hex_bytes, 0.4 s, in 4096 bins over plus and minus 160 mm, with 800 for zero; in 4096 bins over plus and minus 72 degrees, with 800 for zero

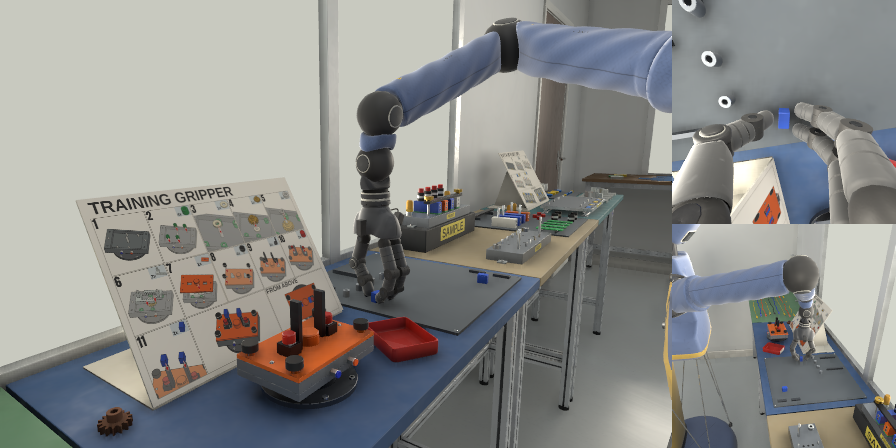R 83 315 921, 2 100 -3, 65 -3 -76, 26, tips 0 -25 177, 15 23 178, -15 23 178. Base. Camera 342, 0 19 98, 100 1 0

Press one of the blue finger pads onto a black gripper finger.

8097FF81A800800800D6C8008278088007E17FB8007DE7FF800800800
